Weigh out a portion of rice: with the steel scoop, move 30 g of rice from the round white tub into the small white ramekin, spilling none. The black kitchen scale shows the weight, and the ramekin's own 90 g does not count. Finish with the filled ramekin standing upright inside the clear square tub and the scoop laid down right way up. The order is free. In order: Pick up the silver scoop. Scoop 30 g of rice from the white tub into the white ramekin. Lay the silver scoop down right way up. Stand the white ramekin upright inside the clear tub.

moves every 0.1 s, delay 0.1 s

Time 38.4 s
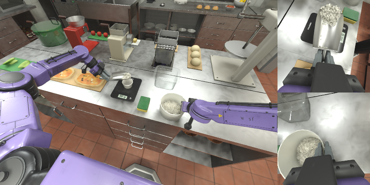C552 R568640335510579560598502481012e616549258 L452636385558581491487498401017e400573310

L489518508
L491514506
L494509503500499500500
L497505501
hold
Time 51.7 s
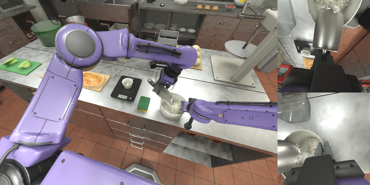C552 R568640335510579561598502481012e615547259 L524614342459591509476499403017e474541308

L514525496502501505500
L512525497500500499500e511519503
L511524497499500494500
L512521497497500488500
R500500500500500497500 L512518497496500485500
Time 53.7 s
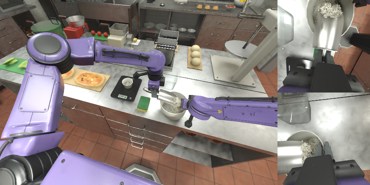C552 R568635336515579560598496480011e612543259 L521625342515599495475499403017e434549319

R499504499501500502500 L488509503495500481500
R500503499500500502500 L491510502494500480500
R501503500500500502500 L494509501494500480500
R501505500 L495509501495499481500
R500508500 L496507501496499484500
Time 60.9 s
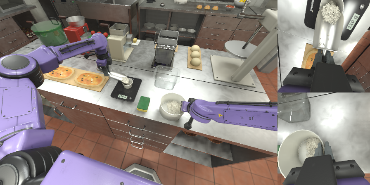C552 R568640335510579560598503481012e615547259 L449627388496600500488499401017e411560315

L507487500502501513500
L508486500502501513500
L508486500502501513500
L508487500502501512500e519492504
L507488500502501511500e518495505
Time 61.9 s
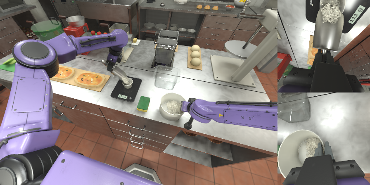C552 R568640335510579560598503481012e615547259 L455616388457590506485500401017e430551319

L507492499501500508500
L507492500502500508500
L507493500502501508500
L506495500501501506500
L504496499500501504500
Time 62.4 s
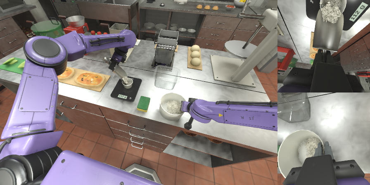C552 R568640335510579560598503481012e615547259 L458613388447584508485500401017e436549319

hold
L500499500500500501500
hold
hold
hold
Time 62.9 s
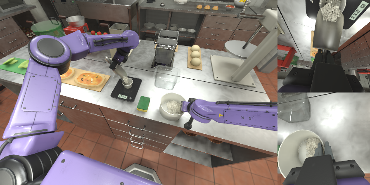C552 R568640335510579560598503481012e615547259 L459612387443582509484499401017e438549319

hold
hold
hold
hold
hold
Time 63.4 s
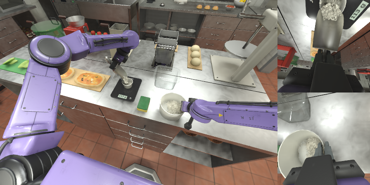C552 R568640335510579560598503481012e615547259 L459612387443582509484499401017e438549319

hold
hold
hold
hold
hold
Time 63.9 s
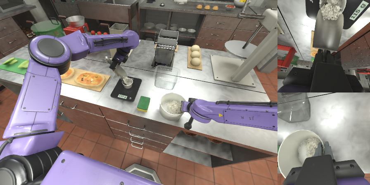C552 R568640335510579560598503481012e615547259 L459612387443582509484499401017e438549319

hold
hold
hold
L501499500
L502498500500500501500
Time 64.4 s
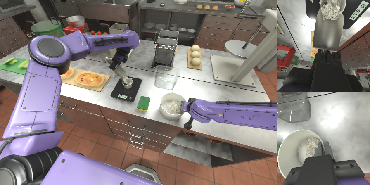C552 R568640335510579560598503481012e615547259 L459612387443582509484499401017e438549319

L503497500501500503500
L504496500501500505500
L505496499501500505500
L505496499501501505500
L504497499
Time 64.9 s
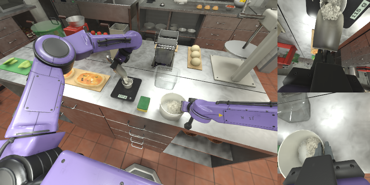C552 R568640335510579560598503481012e615547259 L461611387439579509484500401017e441549320

L503498500500500502500
L501499500500500501500
L501500500
hold
hold
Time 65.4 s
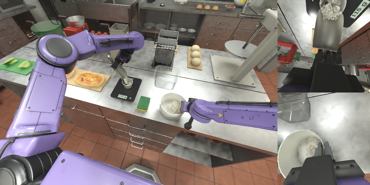C552 R568640335510579560598503481012e615547259 L462610387437577510483500401017e443548319

L501499500500500501500
hold
L503498500500500503500
L504497499501500504500
L505497499501500504500
L506497499501500504500
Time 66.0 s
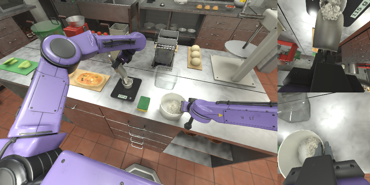C552 R568640335510579560598503481012e615547259 L463609387433574511483500401017e446548319

L504498500500500503500
L503499500
L501499500500500501500
hold
hold
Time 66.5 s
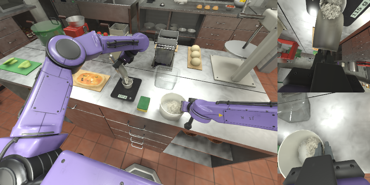C552 R568640335510579560598503481012e615547259 L464609387431571511483499401017e449549319

hold
hold
hold
hold
hold
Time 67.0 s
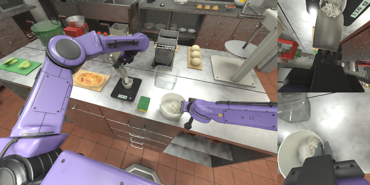C552 R568640335510579560598503481012e615547259 L464609387431571511483499401017e449549319

hold
hold
hold
hold
hold
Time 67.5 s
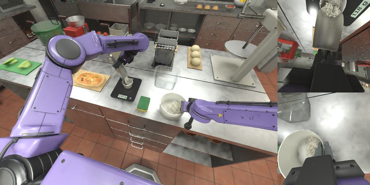C552 R568640335510579560598503481012e615547259 L464609387431571511483499401017e449549319

hold
hold
hold
hold
hold
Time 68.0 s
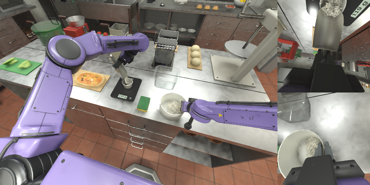C552 R568640335510579560598503481012e615547259 L464609387431571511483499401017e449549319

hold
hold
hold
hold
hold
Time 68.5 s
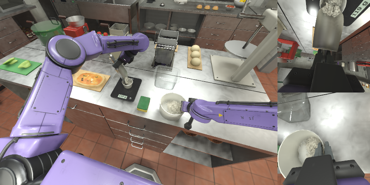C552 R568640335510579560598503481012e615547259 L464609387431571511483499401017e449549319

hold
hold
hold
hold
hold
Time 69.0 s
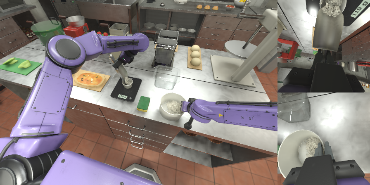C552 R568640335510579560598503481012e615547259 L464609387431571511483499401017e449549319

L497500500500500498500e492501501
L494501501499500494500
L488503501498499489500
L484506502497499484500
L482510502497499481500
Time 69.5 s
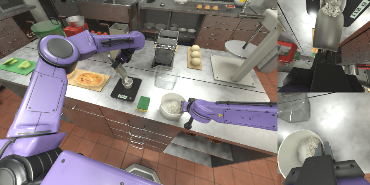C552 R568640335510579560598503481012e615547259 L461610387438578510484499401017e444549320

L482514502497498479500
L483515501497498479500
L484515500497498479500e460512495
L486514500497499480500e463513494
L488514500497499481500e468515495
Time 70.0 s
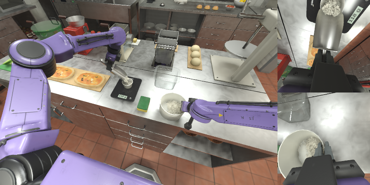C552 R568640335510579560598503481012e615547259 L453616388466594504486500401017e426551318

L492510500498499485500
L495508500499499490500
L498504500499499495500
hold
L500500500500500499500
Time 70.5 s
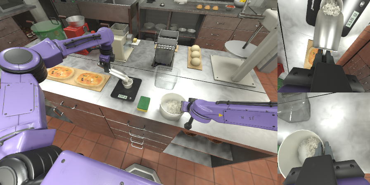C552 R568640335510579560598502481012e615547259 L450620388484599501488499401017e416556316

hold
hold
hold
hold
hold
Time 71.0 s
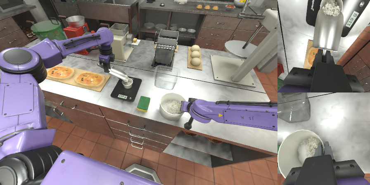C552 R568640335510579560598503481012e615547259 L450620388484599502487500401017e415556316

R501502500500500497538 L501496500
L501492500
L500486500
L500483499
Re489487504 L500486499
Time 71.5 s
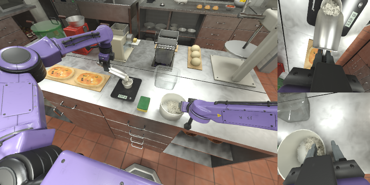C552 R568641335512579560598500481050e614547259 L450616388484599502487500401017e415554315

Re478475507
Re468467509
Re464467509
Re460468508
R501498500e462473506 L501497499
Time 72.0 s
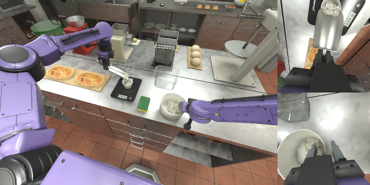C552 R568641335512579560598500481050e604537262 L450615387484599502487500401017e416553315

R501494499e474480500 L503491498
R500488498 L507487495
R500479497 L514488491
R502471497 L522492485500501500500
R509468495 L529495480499502500500
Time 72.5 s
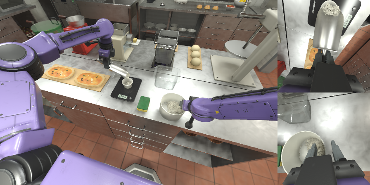C552 R568634335512579560598500481050e593525259 L455610385484599502487500401017e416550314

R520471492 L534497477499502500500e506494500
R536477488 L537497475500502500500
R549482486 L539497474500502500500
R556485484 L540497474500502499500
R559486483 L540497474499502499500
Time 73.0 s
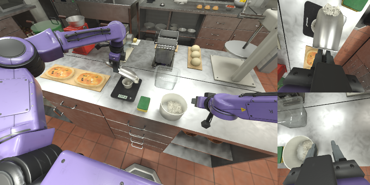C552 R582624330512579560598500481050e596518247 L470609375484599502484500401017e419548314

R559487483 L538497475499502499500e516493502
R559487484 L538497475499502500500e517494502
R559487484 L538497475500502500500e518494502
R560486484 L538498474500502500500
R560486483 L538498474500502499500
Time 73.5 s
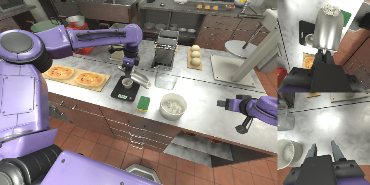C552 R610618323511579561598500481050e596513233 L488608363484599502481499402017e427544315

R560485484e480493509 L539497474500502499500
R557487484e491498509 L539497475499502500500
R552489486e499501507 L539497475499502500500
R540492489e503503504 L538497475500502500500
R526495493e503503503 L536497476500502499500
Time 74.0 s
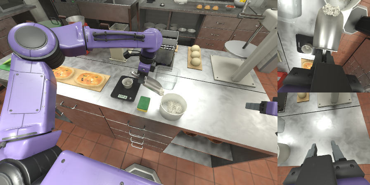C552 R637611316512579560598500481050e589511236 L507607350484599502477499403017e440539315

R512497496 L531497479500502499500
L524498483
L516499489
L509499494
hold
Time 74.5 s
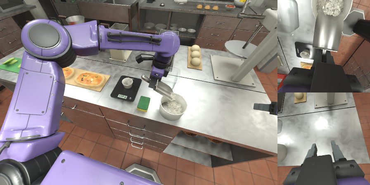C552 R641610315512579560598500481050e590511237 L518606344485599503476499403017e448538314

L501500499
hold
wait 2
L501502502500502501500
L503504504501504503500
L506505507502507506500
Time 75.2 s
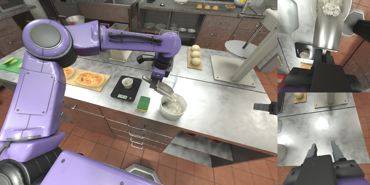C552 R640610315512579560598500481050e590511237 L518607343485599503475499403017e449538314

L510503510503511509500e525508501
L514500512505514511500
L516499511506516512500
L518497510507516513500
L518497508508516513500
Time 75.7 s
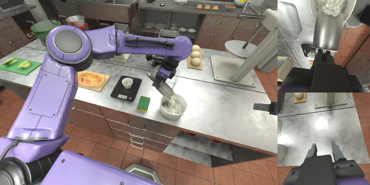C552 R640611315512579560598500481050e590511237 L524608348470594513456499410017e464541313

L519497507508516512500
L519496506509517512500
L519496504510517511500
L519496502510517511500
L519497500511517510500e519506492
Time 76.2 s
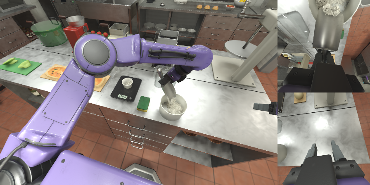C552 R640611315512579560598500481050e590511237 L533607351458584535435499424017e478544308

L519497498511516510500
L518498496511516509500
L517499495512517508500
L516499493512517508500
L515499492513517507500
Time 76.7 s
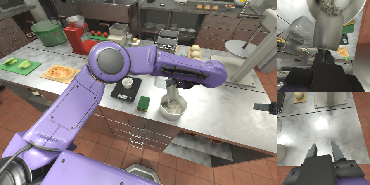C552 R640611315512579560598500481050e590511237 L540606351458570558419499442017e484545304

L515497491513516506500
L515497490513516506500e505497494
L514497489513516505500
L512498488514517505500e501500499
L510498488514517504500e498502503
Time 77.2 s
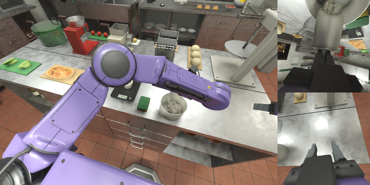C552 R640611315512579560598500481050e590511237 L548605346472550582405500468017e487543301

L508498487514516503500e498501502
L506499487514516502500e498500502
L504501487515516502500e497504505
L503502486515516501500e497504505
L501503487515516500500e496506507
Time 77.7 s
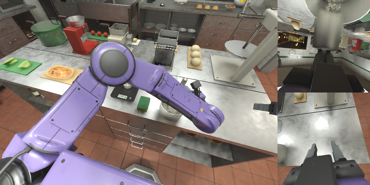C552 R640611315512579560598500481050e590511237 L552604340494528596400500494017e485544303

L499503488514516499500e495507508
L497504489513515499500e495506507
L496504491510511499500e496505506
L497502494507508499500e497505505
L499501497504504499500e498504504
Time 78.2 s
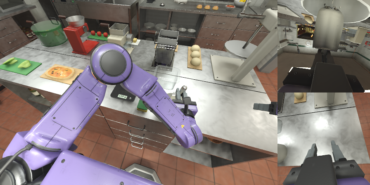C552 R640610315512579560598500481050e590511237 L551606335517508598401501517017e483547306

hold
hold
hold
hold
hold
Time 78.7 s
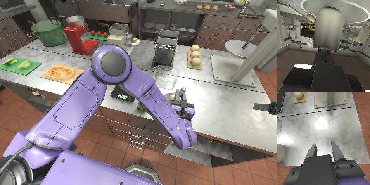C552 R640611315512579560598500481050e590511237 L551606334519506598402501519017e483547306

hold
hold
L502488472
L503481454e514486480
R500499499 L501492479e505496494
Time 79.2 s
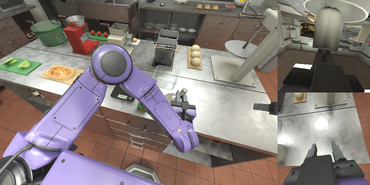C552 R640611314512579560598500481050e590511236 L552603326520506598402501520017e485545302

L496509520e492510512
L484510515e490503510
L476501487e497489496
L490499492e498497500
L512503520e497514510
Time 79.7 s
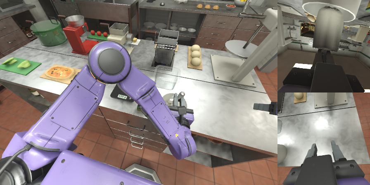C552 R641611314512579560598500481050e590511236 L547605325520506598402501520017e484544304

L518506532e497519512
L511505521
hold
hold
L499498498501500500500
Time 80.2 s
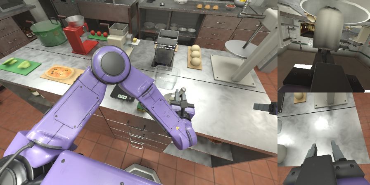C552 R640611314512579560598500481050e590511236 L551607334519506598402501519017e482549307

hold
hold
hold
hold
hold
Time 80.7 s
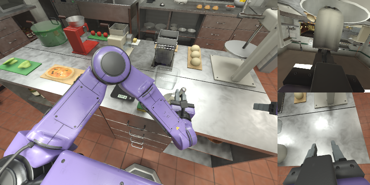C552 R640611315512579560598500481050e590511237 L551606334519505598402500519017e482549307

L500499500498498500500
L501498502496496501500
L503497506492492501500
L503496509489488501500
L502496511487485501500
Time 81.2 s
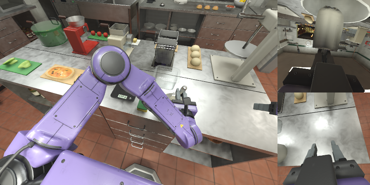C552 R640611315512579560598500481050e590511237 L552606336512512599401501512017e483549307

L500496512486485501500e502506501
L499497513486485500500e501506502
L497497514486484499500e501506502
L495499513486484498500e502505501
L493500512486484497500
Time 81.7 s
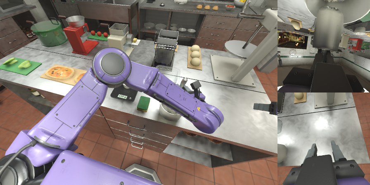C552 R641611315512579560598500481050e590511237 L551604342485536592401500484017e484551308

L491500512486484497500
L489500512486484496500
L487502511487484495500
L486503510487484495500
L485502509487484494500e495503505
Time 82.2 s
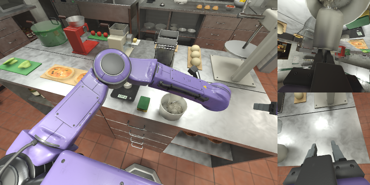C552 R640611315512579560598500481050e590511237 L546605348466557575409500459017e483552308

L484501509487484493500
L484501508488484493500
L483500507488484492500
L483500505488484492500
L482500503488483491500
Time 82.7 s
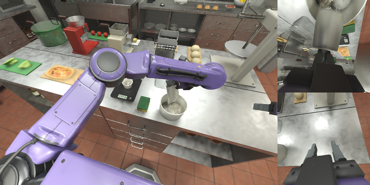C552 R640611315512579560598500481050e590511237 L539606351458573554421500439017e481553310

L482501501489484490500
L481502500490483490500
L481503497491484489500e477499511
L480503496491484489500
L481503494491484488500
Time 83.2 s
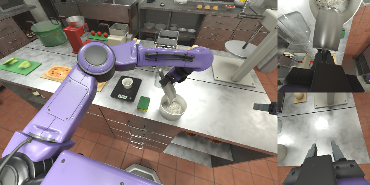C552 R640611315512579560598500481050e590511237 L531607351461587530439500421017e473550314

L481502493491483488500
L481502491492484488500
L482501490493484488500
L483502489494484487500
L485502488495485488500
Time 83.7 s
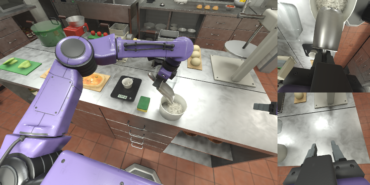C552 R640611315512579560598500481050e590511237 L522608347474596510461499408017e458549318

L489502490496489490500e472504505
L493501492497492494500
hold
L499500498500498499500
hold
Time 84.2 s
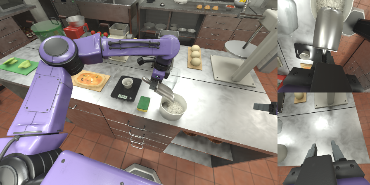C552 R641610315512579560598500481050e590511237 L519609344484599503475498403017e447549320

L500499500500500499500
hold
hold
hold
hold
hold
